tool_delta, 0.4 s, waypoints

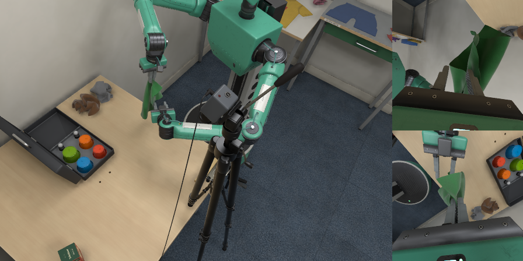R -99 1009 993, -9 100 -4, -86 -10 -50, 3. L -57 1161 974, -20 31 93, -98 0 -21, 38. Base. Camera 1418, 9 81 58, 99 -11 0

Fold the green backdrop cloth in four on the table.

R500500500500500501502 L509495475499499500502 B500500500
